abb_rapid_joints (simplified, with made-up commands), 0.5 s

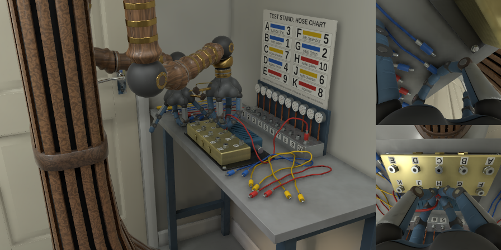R joints 6 -3 -40 99 -6 -97 -12, 446 -4 934, 3 -6 -100, 71 70 -2, 7, tips 0 -13 178, 13 0 178, 0 14 178, -15 0 178. L joints 14 -21 -7 102 -2 -81 81, 369 260 841, 1 0 -100, -3 -100 0, 0, tips 0 10 161, 143 0 161, -1 -9 160, -129 0 171. Torso joints 678. Camera -202 -1204 1485, 35 86 -38, 92 -39 -3
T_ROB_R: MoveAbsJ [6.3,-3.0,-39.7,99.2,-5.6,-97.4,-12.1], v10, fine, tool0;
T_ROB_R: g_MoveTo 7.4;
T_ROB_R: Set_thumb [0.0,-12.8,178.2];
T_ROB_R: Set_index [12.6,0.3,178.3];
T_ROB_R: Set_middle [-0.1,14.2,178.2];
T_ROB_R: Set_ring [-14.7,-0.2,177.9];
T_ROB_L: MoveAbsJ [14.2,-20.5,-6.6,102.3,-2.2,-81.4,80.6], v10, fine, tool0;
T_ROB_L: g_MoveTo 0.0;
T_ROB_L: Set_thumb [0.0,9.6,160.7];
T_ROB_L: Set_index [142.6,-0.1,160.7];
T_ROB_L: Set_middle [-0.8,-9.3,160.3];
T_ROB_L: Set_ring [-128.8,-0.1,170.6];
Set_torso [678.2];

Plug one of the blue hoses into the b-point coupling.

T_ROB_R: MoveAbsJ [6.3,-3.1,-39.6,98.0,-5.4,-96.2,-12.2], v10, fine, tool0;
T_ROB_R: g_MoveTo 0.0;
T_ROB_R: Set_thumb [0.0,16.0,157.3];
T_ROB_R: Set_index [-27.3,0.2,145.5];
T_ROB_R: Set_middle [0.2,-25.7,145.5];
T_ROB_R: Set_ring [25.3,0.4,145.9];
T_ROB_L: MoveAbsJ [14.2,-20.2,-6.8,102.8,-2.3,-83.1,80.8], v10, fine, tool0;
T_ROB_L: Set_thumb [0.0,-6.4,146.8];
T_ROB_L: Set_index [134.4,-0.1,167.1];
T_ROB_L: Set_middle [0.1,15.5,137.5];
T_ROB_L: Set_ring [-119.9,-0.1,175.6];
Set_torso [677.0];
